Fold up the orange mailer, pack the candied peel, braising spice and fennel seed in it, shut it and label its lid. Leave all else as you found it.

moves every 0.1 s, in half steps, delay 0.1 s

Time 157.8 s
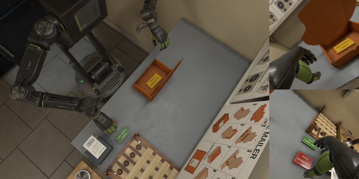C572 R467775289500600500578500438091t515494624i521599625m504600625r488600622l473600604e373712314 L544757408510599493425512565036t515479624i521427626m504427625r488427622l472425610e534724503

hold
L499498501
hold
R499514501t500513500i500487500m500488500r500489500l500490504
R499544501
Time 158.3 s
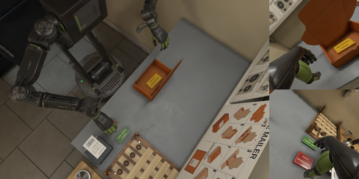C572 R468775289500600500578500438091t515494624i521599625m504600625r488600622l473600604e373712314 L544757408510599493425512565036t515479624i521427626m504427625r488427622l472425610e534724503

R499562501t500512500i500488500m500488500r500489500l500492503
R499564499t500512500i500488500m500488500r500489500l500488501e513518501
R499558501t500512500i500489500m500488500r500489500l500487501
R499554501t500503500i500499500m501500500r500493500l500494500
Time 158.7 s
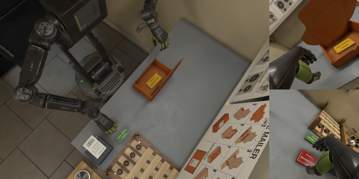C572 R468787288500600501578501438059t515510624i521583625m504585625r488586622l473587609e375716314 L544757408510599493425512565036t515479624i521427626m504427625r488427622l472425610e534724503

R499542501t501508499i500497499m500499499r500495500l500497500
R499518501t500499500i500499500m500499500r500493500l500495500
Rt501508500i500493500m500494500r500499500
Rt500509499m500496500r500498499
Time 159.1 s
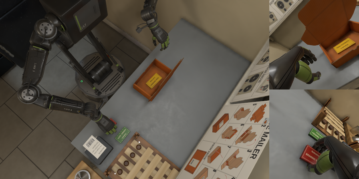C572 R468795288500600500578500438050t515515624i521579625m504580625r488578622l473578609e377719315 L544757408510599493425512565036t515479624i521427626m504427625r488427622l472425610e534724503

Rt500512498i500494499m500497499r500498499l500498500
Rt500513498i499493499m500496499r500498499
R499500501t500514498i499492499
Rt501515498i500491499l500499500
hold
Rt501517498i500490499m500495499
Rt501518497r500498500
hold
R499488501
R499470501
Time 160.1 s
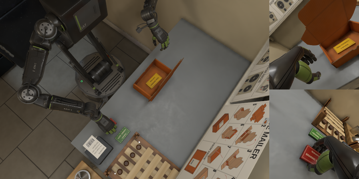C572 R468795289500600500578500438047t515515624i521577626m504578625r488578621l473573609e377719315 L544757408510599493425512565036t515479624i521427626m504427625r488427622l472425610e534724503

R500448500
R499436501t500516497
R500428503
R499424501
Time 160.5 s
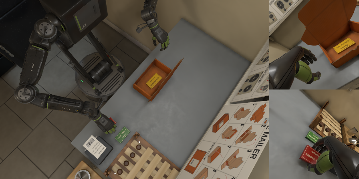C572 R468787288500600500578500438047t515516624i521578626m504578625r488578621l473573609e375716314 L544757408510599493425512565036t515479624i521427626m504427625r488427622l472425610e534724503

R499438501
R499468501
hold
hold
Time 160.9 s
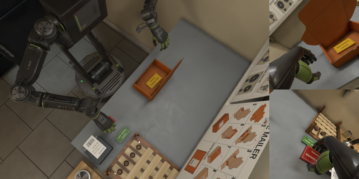C572 R467775288500600500578500438047t515515624i521577626m504578625r488578621l473573609e373712314 L544757408510599493425512565036t515479624i521427626m504427625r488427622l472425610e534724503

Rt500516498
R521494524
R557490565e549510490
R586486593e576514488
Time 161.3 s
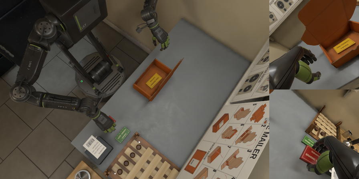C572 R471775292500600501578500438047t515515624i521577626m504578625r488578621l473573609e378713313 L544757408510599493425512565036t515479624i521427626m504427625r488427622l472425610e534724503

R596484603
R593484603
R592484601t500515498i500491499
R590484600
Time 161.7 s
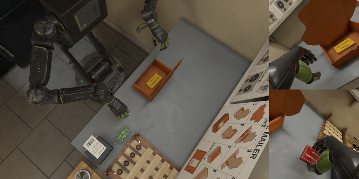C572 R488772311500600500578500438047t515515624i521577626m504578625r488578621l473573609e393717312 L544758408510599493425512565036t515479624i521427626m504427625r488427622l472425610e534724503

R592484601e619512521
R592484601e621506531
R592484601e618508542
R590484600e616508553
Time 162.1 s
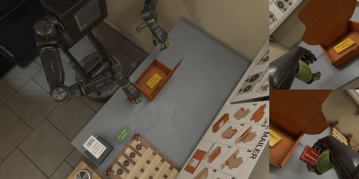C572 R508769332500600500578500438048t515515624i521577626m504578625r488578621l473573609e417720317 L544757408510599493425512565036t515479624i521427626m504427625r488427622l472425610e534724503

R590486600e612500561
R590500594e606502571
R587526586e592512580
R568562564e566528576
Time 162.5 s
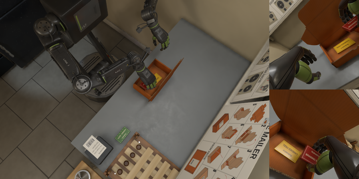C572 R528768353500600500578500438048t515515624i521577626m504578625r488578621l473573609e442721330 L544758408510599493425512565036t515479624i521427626m504427625r488427622l472425610e534725503

R546596539e537542563
R522600514e515544543
R506578503
R497546497
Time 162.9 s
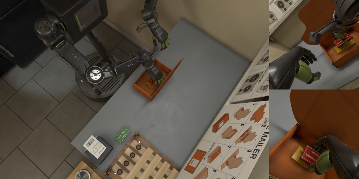C572 R540785364499600500578501438048t515515624i521577626m504578625r488578621l473573609e452728343 L545758408510599493425512565036t515479624i521427626m504427625r488427622l472425610e534724503

hold
R497502497
hold
hold
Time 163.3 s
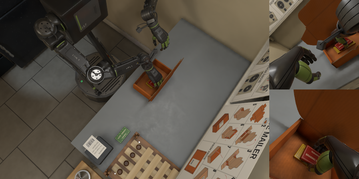C572 R540791363500600500578500438048t515515624i521577626m504578625r488578622l473573609e451731345 L544757408510599492425513565036t515479624i521427626m504427625r488427622l472425610e534725503

Rm501496499
Rt500514498
L496498499
L494496497
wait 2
